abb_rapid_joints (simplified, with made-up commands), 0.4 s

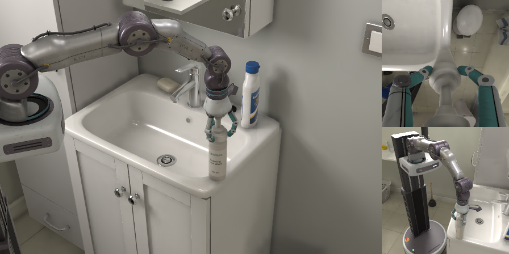R joints 2 73 53 52 80, 563 -14 1057, 3 0 -100, 14 -99 1, 49, tips 0 -31 123, 26 15 123, -27 16 123. Torso joints 881. Camera 138 -1164 1920, 24 79 -57, 95 -30 -2
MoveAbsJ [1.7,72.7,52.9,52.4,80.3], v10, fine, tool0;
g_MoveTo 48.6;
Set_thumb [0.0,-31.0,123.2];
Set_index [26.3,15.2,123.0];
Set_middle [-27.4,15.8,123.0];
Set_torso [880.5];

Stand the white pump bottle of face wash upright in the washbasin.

MoveAbsJ [1.6,71.0,54.3,52.7,80.7], v20, fine, tool0;
g_MoveTo 33.6;
Set_thumb [0.0,-16.1,118.7];
Set_index [8.3,4.8,116.4];
Set_middle [-9.3,5.3,116.5];
